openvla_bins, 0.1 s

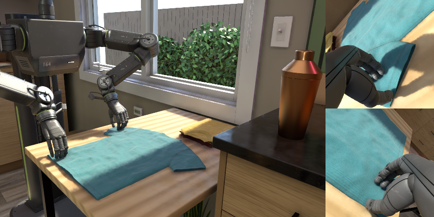R -356 152 894, -1 96 28, 69 21 -69, 30, tips 13 18 104, 18 60 106, 3 61 105, -10 61 102, -23 63 92. L -208 80 1148, -2 96 28, -70 -22 68, 29, tips 13 -18 104, 18 -61 105, 3 -60 105, -10 -61 102, -23 -63 92. Base. Camera 421, 2 -96 -28

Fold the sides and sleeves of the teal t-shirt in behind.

127 128 128 128 128 128 96 128 128 128 128 128 128 128 128 128 128 128 128 128 128 128 128 128 128 128 128 128 93 128 128 128 128 128 128 128 128 128 128 128 128 128 128 128 128 128 128
